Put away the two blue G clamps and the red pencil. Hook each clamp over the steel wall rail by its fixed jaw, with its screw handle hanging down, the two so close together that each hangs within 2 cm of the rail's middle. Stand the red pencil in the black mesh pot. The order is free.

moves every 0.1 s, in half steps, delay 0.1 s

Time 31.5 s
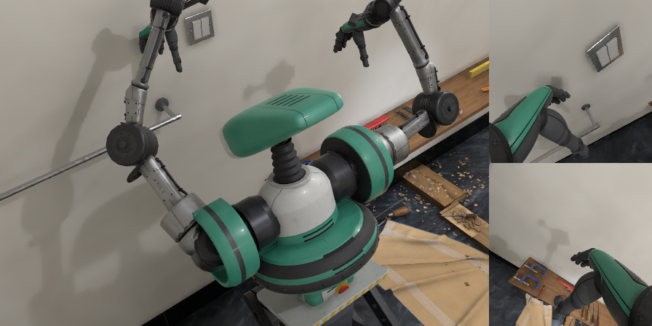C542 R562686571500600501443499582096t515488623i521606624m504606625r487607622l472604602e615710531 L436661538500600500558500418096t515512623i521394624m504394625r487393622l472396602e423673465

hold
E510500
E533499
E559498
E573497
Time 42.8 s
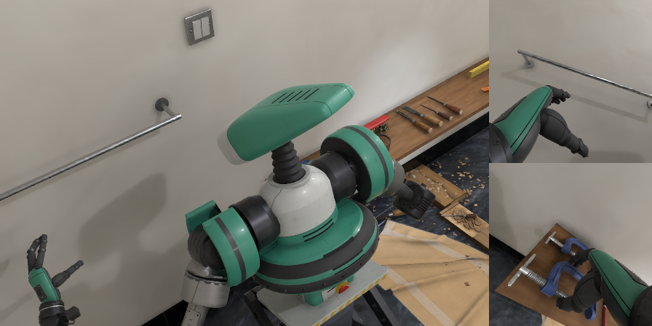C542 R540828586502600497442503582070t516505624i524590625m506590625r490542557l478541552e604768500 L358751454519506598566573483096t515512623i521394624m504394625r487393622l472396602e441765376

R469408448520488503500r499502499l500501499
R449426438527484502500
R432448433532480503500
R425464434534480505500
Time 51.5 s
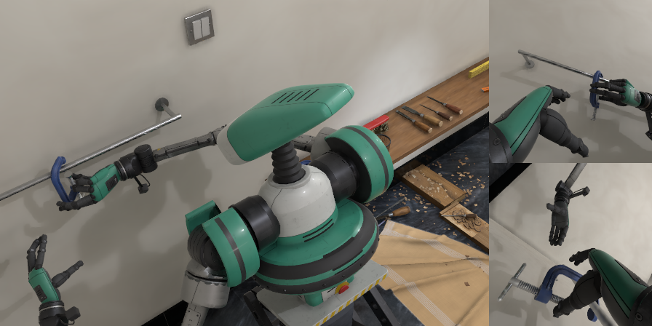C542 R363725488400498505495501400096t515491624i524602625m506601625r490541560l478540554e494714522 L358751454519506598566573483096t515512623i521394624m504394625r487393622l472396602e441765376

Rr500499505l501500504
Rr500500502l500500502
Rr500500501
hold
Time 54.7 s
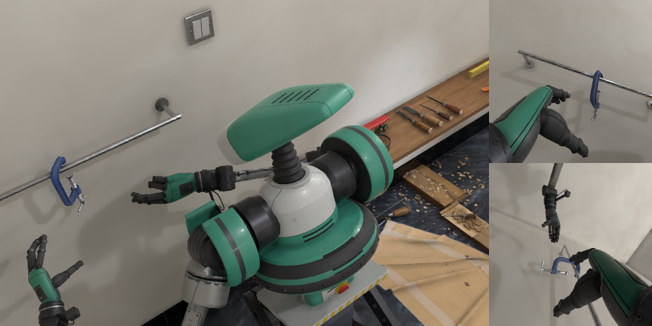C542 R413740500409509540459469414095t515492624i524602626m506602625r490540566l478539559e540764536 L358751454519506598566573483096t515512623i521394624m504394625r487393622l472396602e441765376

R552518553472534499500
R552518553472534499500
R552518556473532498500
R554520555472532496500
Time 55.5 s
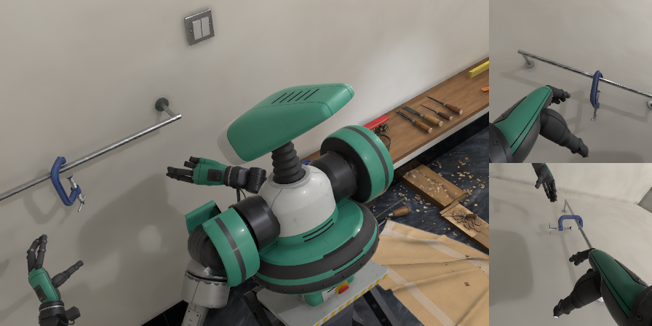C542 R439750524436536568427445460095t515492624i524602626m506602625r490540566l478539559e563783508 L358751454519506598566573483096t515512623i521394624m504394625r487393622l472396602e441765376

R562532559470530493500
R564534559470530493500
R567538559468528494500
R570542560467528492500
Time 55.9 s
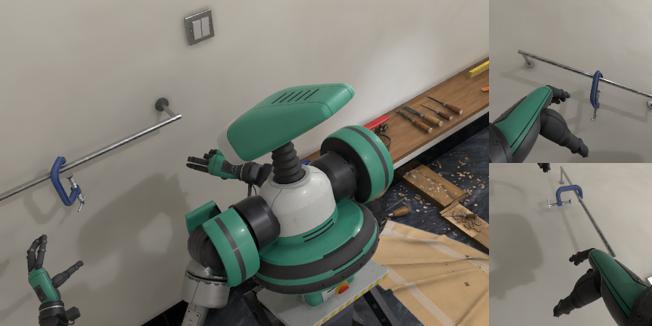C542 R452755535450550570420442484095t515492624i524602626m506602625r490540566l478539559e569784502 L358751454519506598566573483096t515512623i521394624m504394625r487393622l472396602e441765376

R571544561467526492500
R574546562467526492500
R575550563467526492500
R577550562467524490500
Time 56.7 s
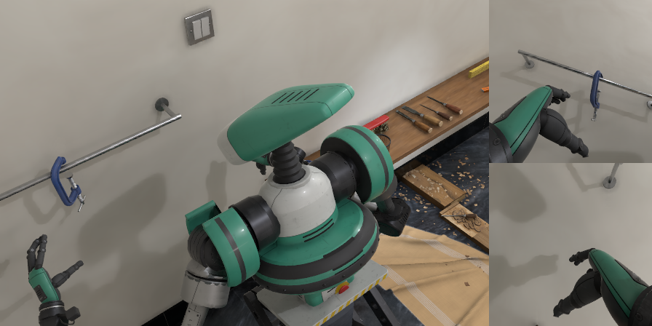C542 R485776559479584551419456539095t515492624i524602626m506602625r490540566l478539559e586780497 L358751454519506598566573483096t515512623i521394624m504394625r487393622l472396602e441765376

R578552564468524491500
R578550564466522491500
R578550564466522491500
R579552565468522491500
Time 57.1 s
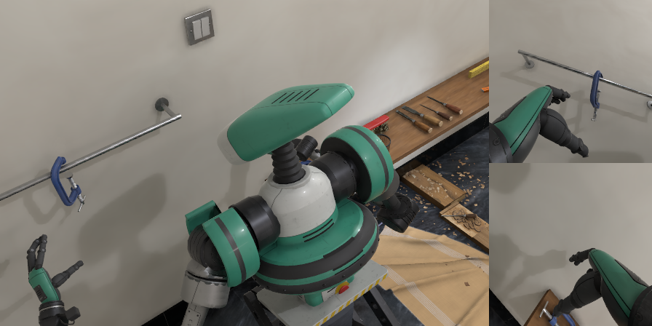C542 R502787571491594532425472560095t515492624i524602626m506602625r490540566l478539559e590777499 L358751454519506598566573483096t515512623i521394624m504394625r487393622l472396602e441765376

R579554565468522491500
R577560565468522491500
R568568564472520493500
R558580561478516494500
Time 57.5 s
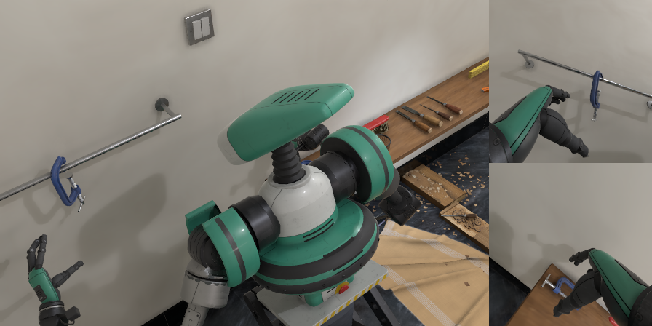C542 R519798583499600510435492576095t515492624i524602626m506602625r490540566l478539559e592775503 L358751454519506598566573483096t515512623i521394624m504394625r487393622l472396602e441765376

R548586557484512495500
R533584548
R520576537499502498500
R511564524500502500500
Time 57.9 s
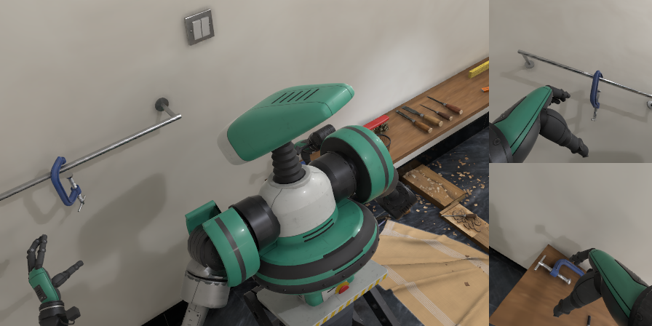C542 R530815594502600497442504582095t515492624i524602626m506602625r490540566l478539559e590775508 L358751454519506598566573483096t515512623i521394624m504394625r487393622l472396602e441765376

R505548516
R502526509
hold
hold
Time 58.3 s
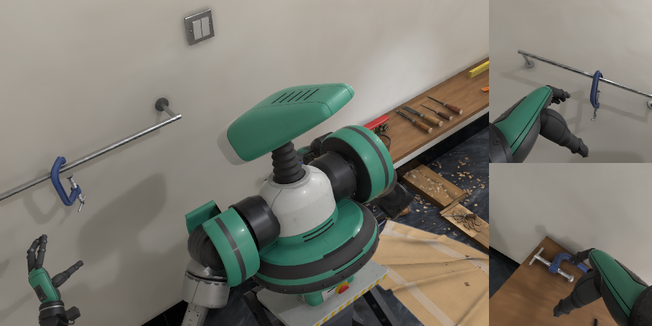C542 R532826598502600496443505582095t515492624i524602626m506602625r490540566l478539559e588776509 L358751454519506598566573483096t515512623i521394624m504394625r487393622l472396602e441765376

hold
R500500500
R500502500
R501510502
R503518500
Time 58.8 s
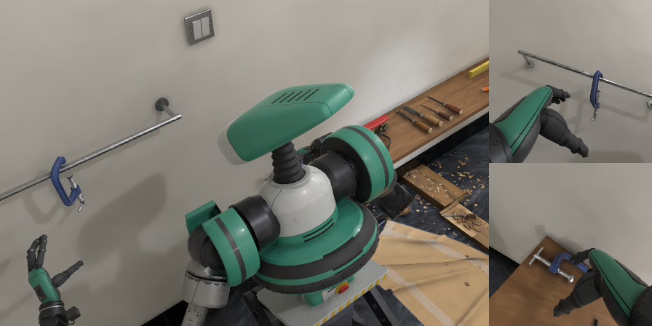C542 R532826598502600496443504582095t515492624i524602626m506602625r490540566l478539559e588776509 L358751454519506598566573483096t515512623i521394624m504394625r487393622l472396602e441765376

R503530500
R503536498
R508534491502500499500
R514524479
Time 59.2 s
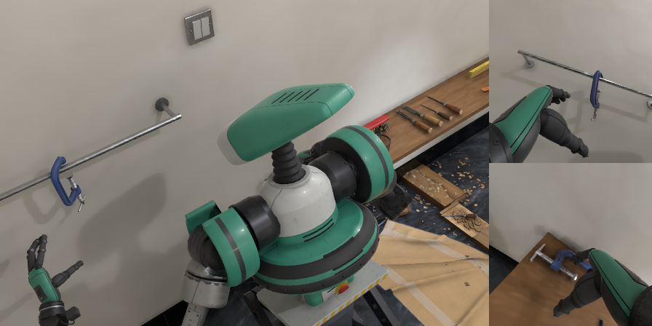C542 R532832598502600496443504582095t515492624i524602626m506602625r490540566l478539559e587776508 L358751454519506598566573483096t515512623i521394624m504394625r487393622l472396602e441765376

R523512468
R528504464
R528500461
R525494464m500498500
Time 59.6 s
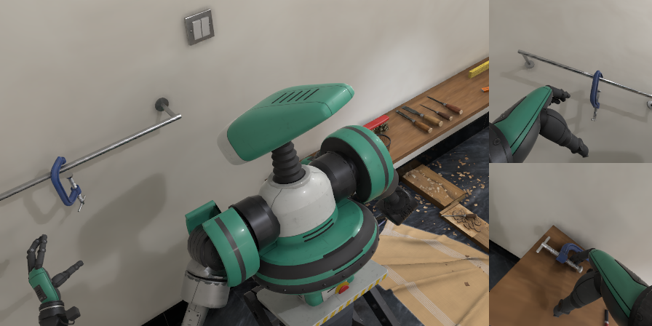C542 R537835592503600497443504582096t515492624i524603625m507603625r490540566l478539559e592776501 L358751454519506598566573483096t515512623i521394624m504394625r487393622l472396602e441765376

R514478479i500498500
R502464499m500497500
R489464516
R480472527i500501500
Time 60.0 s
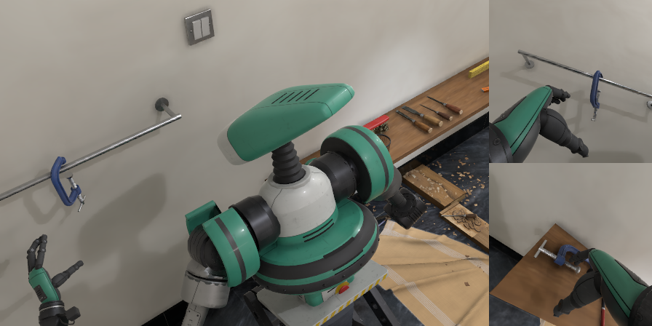C542 R539831588503600497443504582094t515492624i524600625m506601625r490540566l478539559e595775499 L358751454519506598566573483096t515512623i521394624m504394625r487393622l472396602e441765376

R475484536m500501500
R472494539
R472498539
R472500536
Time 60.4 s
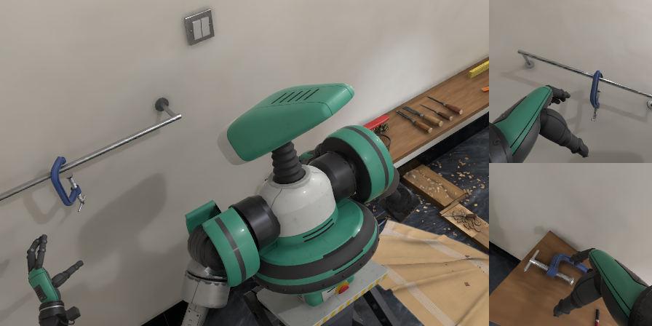C542 R534827595503600497443504582094t515492624i524602625m506601625r490540566l478539559e591775506 L358751454519506598566573483096t515512623i521394624m504394625r487393622l472396602e441765376

R476500531
R479500526
R484498519
R489498516
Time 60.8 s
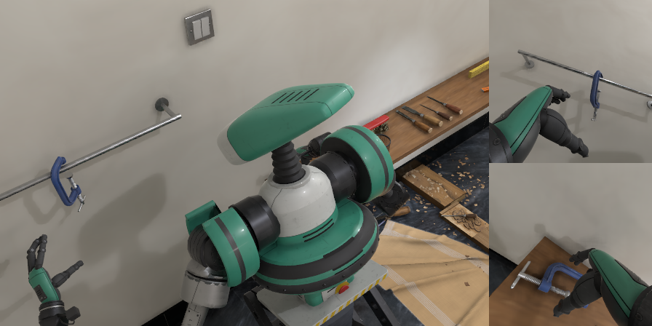C542 R529828602503600497443504582094t515492624i524602625m506602625r490540566l478539559e586775512 L358751454519506598566573483096t515512623i521394624m504394625r487393622l472396602e441765376

hold
hold
R500500500
hold
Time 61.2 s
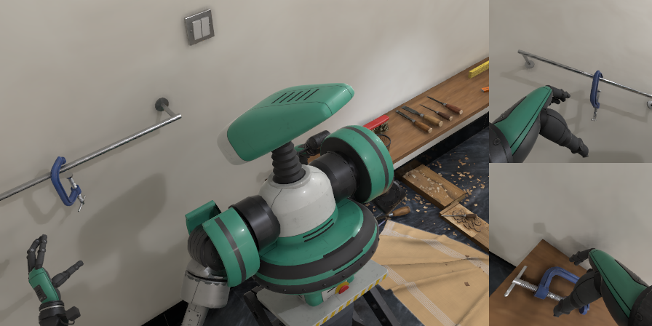C542 R528828604503600497443504582094t515492624i524602625m506602625r490540566l478539559e584775514 L358751454519506598566573483096t515512623i521394624m504394625r487393622l472396602e441765376

hold
R500504500500496500500
R500508500500492500500
R499510498500490500500
R499512498500490500500
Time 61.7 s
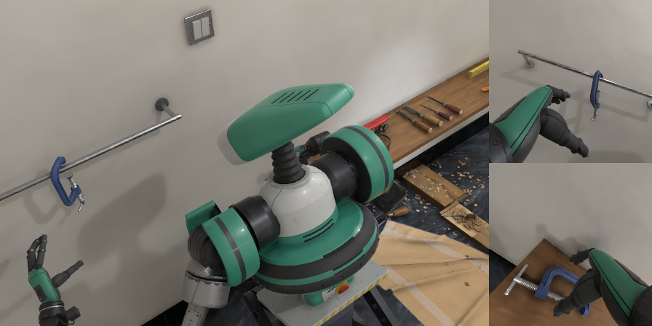C542 R528829604503600497440504580094t515492624i524602625m506602625r490540566l478539559e584775515 L358751454519506598566573483096t515512623i521394624m504394625r487393622l472396602e441765376

R499512498500490500500
R500512500
R500512500
R500512500
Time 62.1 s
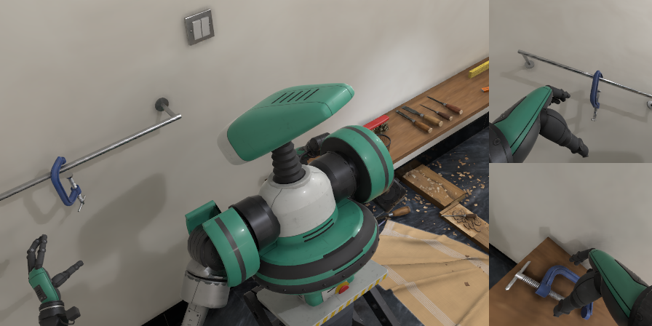C542 R528831604503600497436504577094t515492624i524602625m506602625r490540566l478539559e584775515 L358751454519506598566573483096t515512623i521394624m504394625r487393622l472396602e441765376

R499510498501498502500
R499512498
R500512500
R500512500
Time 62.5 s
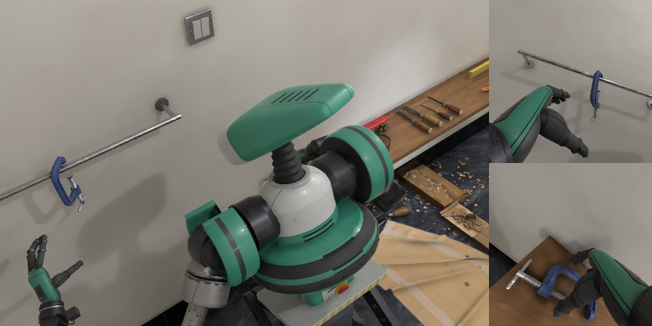C542 R528834603503600498435504576094t515492624i524602625m506602625r490540566l478539559e584775515 L358751454519506598566573483096t515512623i521394624m504394625r487393622l472396602e441765376

R500510500
R500512500
R500512500
R500512500
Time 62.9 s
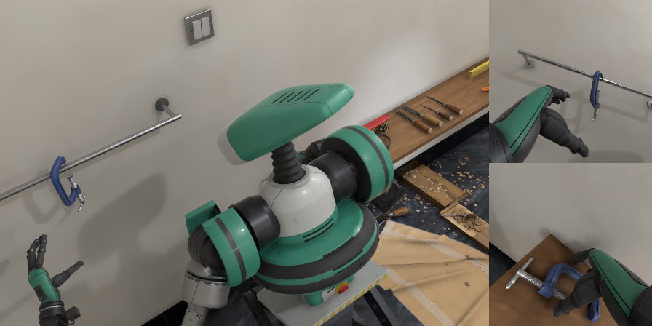C542 R528836604503600497435504576094t515492624i524602625m506602625r490540566l478539559e583775515 L358751454519506598566573483096t515512623i521394624m504394625r487393622l472396602e441765376

R500510500
R500512500
R500500500500500500500
R502498499497500500500
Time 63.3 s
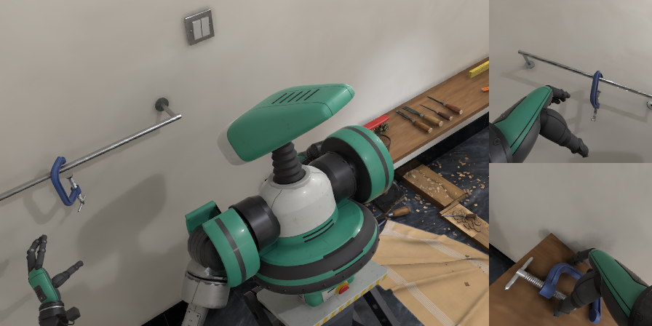C542 R527837604502600499435502576094t515492624i524602625m507600625r490540566l478539559e582775515 L358751454519506598566573483096t515512623i521394624m504394625r487393622l472396602e441765376

Rm500501501
hold
hold
hold
Rt500501500i500498500m500499500
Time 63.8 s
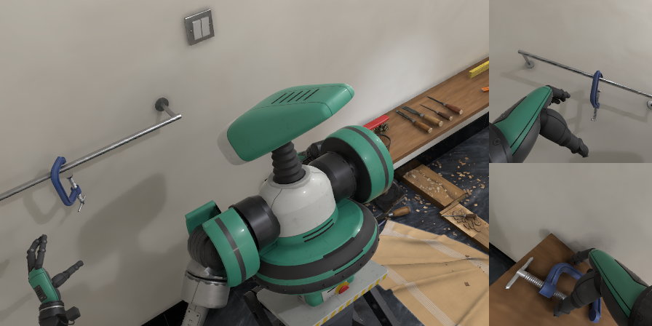C542 R528837604502600498435503576094t515492624i524601625m507602626r490540566l478539559e583775515 L358751454519506598566573483096t515512623i521394624m504394625r487393622l472396602e441765376

R500502500499500498500t500505500i500495500m500496500
Ri500495500
Rt500504500i500496500m500495500
Rt500504500i500496500m500495500
Rt500505500i500496500m500495500
Ri500496500m500495500
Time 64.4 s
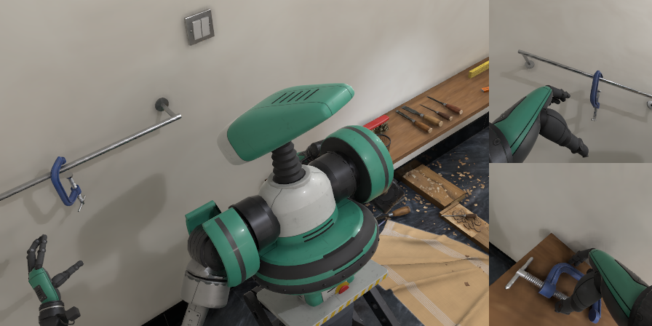C542 R528837604503600498435504576082t515499625i524594626m507598625r490540566l478539559e583775515 L358751454519506598566573483096t515512623i521394624m504394625r487393622l472396602e441765376

Rt500504500i500496500m500494501
Rt500499500i500496500
Ri500496500m500494500
Ri500496500
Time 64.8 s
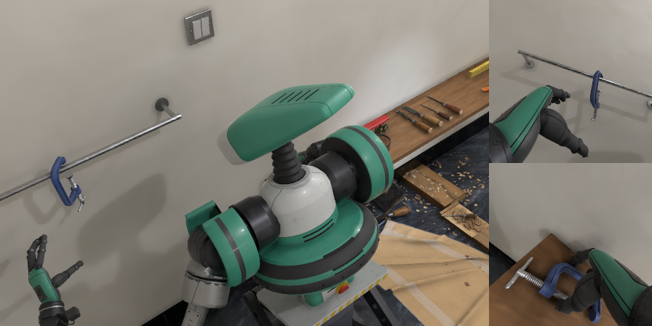C542 R528837604503600498435504576077t515500624i524590625m507595625r490540566l478539559e583775515 L358751454519506598566573483096t515512623i521394624m504394625r487393622l472396602e441765376

Ri500501500m500495500
Rm500495500
Rm500495500
Rm500495500
Rt500504500i500498500m500498500
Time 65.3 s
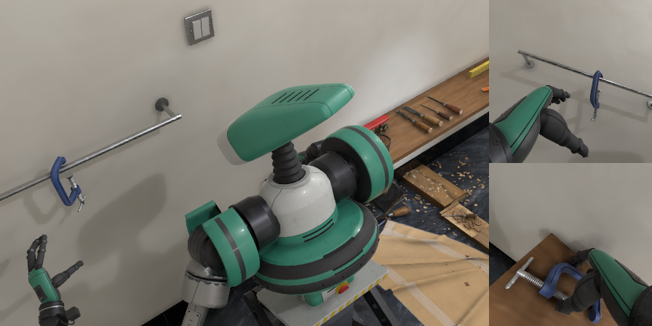C542 R528837604503600497435504576075t515500624i524590625m507589625r490540566l478539559e582775515 L358751454519506598566573483096t515512623i521394624m504394625r487393622l472396602e441765376

Rt500517501i500492500m500492500r500500498l501500499
Rt501529499i499486500m499487499r500500497l501500497
Rt502533498i499484500m499483498
Rt502533496i499483499m499482497r500500497
Rr500500497l501501498
Rl501501498
Rr500500497l500501498
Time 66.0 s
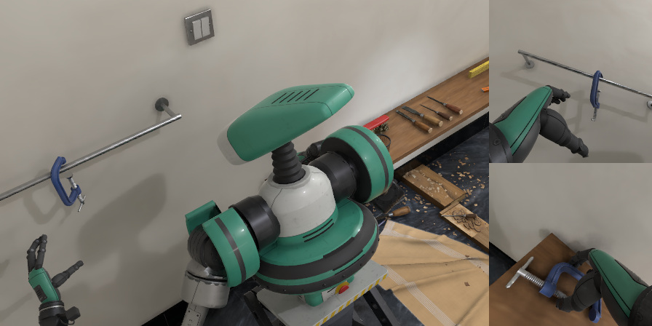C542 R528837604503600498435504576070t515504624i524588625m506588625r490540561l479540555e583775515 L358751454519506598566573483096t515512623i521394624m504394625r487393622l472396602e441765376

R502498499
R503488498t501532497r500501497l500500498
R505474496
R504448492r500501498l500501498
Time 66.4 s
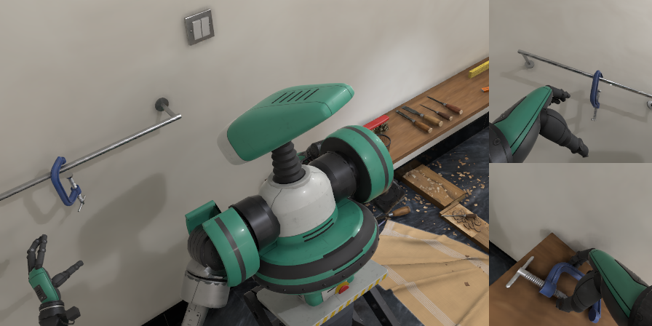C542 R528836603503600497435504576070t515504625i524588625m506588625r490541558l479540553e583775515 L358751454519506598566573483096t515512623i521394624m504394625r487393622l472396602e441765376

R505426484
R497408472504494502500
R488398461508488507500r500501499l500501499
R469404446510482510500
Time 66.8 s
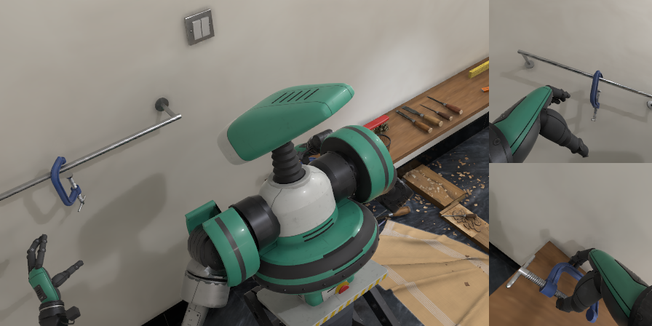C542 R528821599502600499433502574070t515503625i524588625m506588625r490541557l478541552e589774513 L358751454519506598566573483096t515512623i521394624m504394625r487393622l472396602e441765376

R453416435514476512500
R440432430516470515500r500501499
R434442429520468517500
R434448429519468518500
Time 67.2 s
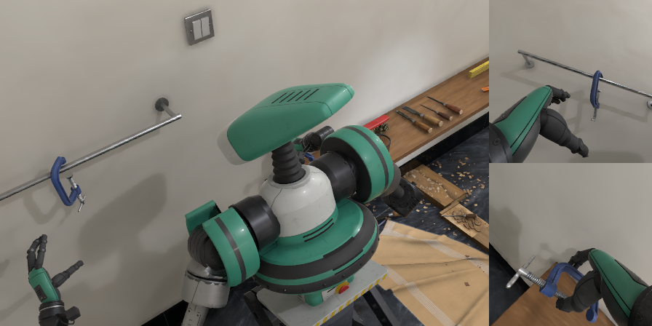C542 R517806587492599510422488561070t515503625i524587625m506588625r490542556l478542551e595772507 L358751454519506598566573483096t515512623i521394624m504394625r487393622l472396602e441765376

R434450429519470518500
R434450429518470517500e502506479
R434450429519468516500
R433450431520468517500
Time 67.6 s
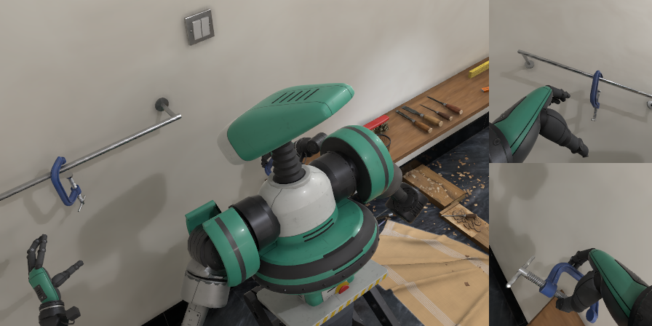C542 R502796573477595520413471540070t515503625i524587625m506588625r490543556l478542551e597773502 L358751454519506598566573483096t515512623i521394624m504394625r487393622l472396602e441765376

R434452432520470517500
R435452431520470517500
R435450431522470516500
R434450432523470518500
